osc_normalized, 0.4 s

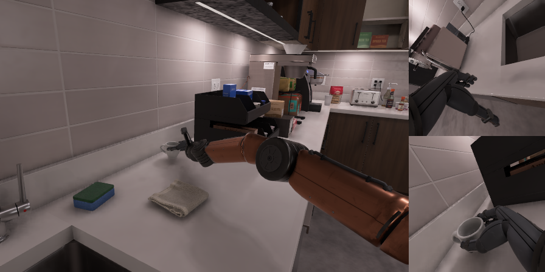R 270 -960 62, 72 -64 -28, -66 -75 0, 54, tips 13 9 105, 17 76 107, 3 74 105, -11 73 102. L 537 51 109, 0 0 -100, -100 0 0, 81, tips 13 10 103, 18 -89 104, 3 -89 105, -11 -90 102. Camera 417 -61 372, -28 -92 -28, -96 28 3

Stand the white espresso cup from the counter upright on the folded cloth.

[0.031, 0.356, 0.238, -0.001, -0.013, -0.002, 0.04, 0.000, 0.000, 0.000, 0.000, 0.000, 0.000, 0.000, 0.000, 0.000, 0.000, 0.000, 0.000, 0.000, 0.000, 0.000, 0.000, 0.000, 0.000, -1.00, 0.000, 0.000, 0.000, 0.000, 0.000, 0.000, 0.000, 0.000, 0.000, 0.000, 0.000, 0.000]
